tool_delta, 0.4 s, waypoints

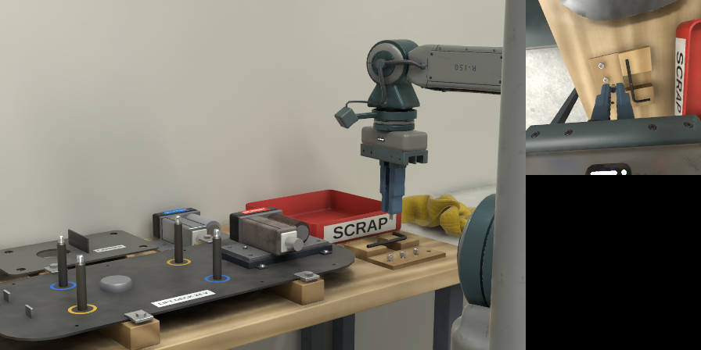R 202 301 1320, 0 100 -1, -49 1 87, 8. Camera 1192, 0 19 98, 100 0 0

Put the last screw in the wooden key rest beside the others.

R439493514499500604492
